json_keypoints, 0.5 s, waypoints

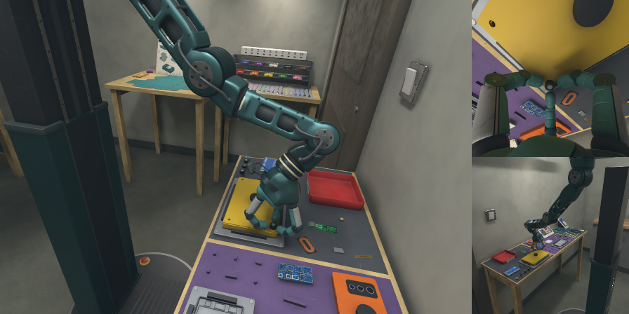R 478 -85 871, 0 0 -100, 92 39 0, 26, tips 0 -21 137, 18 11 136, -18 11 137. Base. Camera 463 -559 1305, -16 86 -48, 98 21 6
{"arm": {"points": [478.2, -85.3, 990.7, 457.1, -94.4, 870.7, 499.5, -76.5, 870.7], "thumb": [0.0, -21.4, 136.5], "index": [18.4, 10.6, 136.5], "middle": [-18.4, 10.6, 136.8]}, "base": [0.0, 0.0, 0.000]}

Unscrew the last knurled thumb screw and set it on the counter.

{"arm": {"points": [478.2, -86.2, 990.9, 454.9, -82.4, 871.1, 500.2, -90.7, 870.8], "thumb": [0.0, -21.3, 136.5], "index": [18.2, 11.2, 136.4], "middle": [-18.8, 10.3, 136.9]}, "base": [0.1, 0.0, 0.000]}
